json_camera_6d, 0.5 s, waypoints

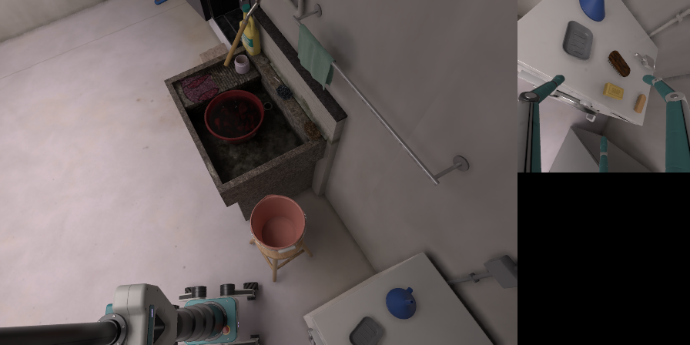R 297 727 1004, 68 31 66, 35 65 -67, 172, tips 0 -92 200, 80 46 200, -80 46 200. Base. Camera 2230, -9 -42 -90
{"arm": {"position": [0.297, 0.727, 1.004], "rotation": [0.642, -0.691, -0.334, 0.355, 0.653, -0.669], "gripper": 0.172, "thumb": [0.000, -0.092, 0.200], "index": [0.080, 0.046, 0.200], "middle": [-0.080, 0.046, 0.200]}, "base": [0.000, 0.000, 0.000]}

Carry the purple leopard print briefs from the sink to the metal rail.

{"arm": {"position": [0.296, 0.720, 1.004], "rotation": [0.640, -0.697, -0.323, 0.365, 0.646, -0.671], "gripper": 0.172, "thumb": [0.000, -0.092, 0.200], "index": [0.081, 0.046, 0.200], "middle": [-0.080, 0.047, 0.200]}, "base": [-0.053, 0.102, 0.119]}
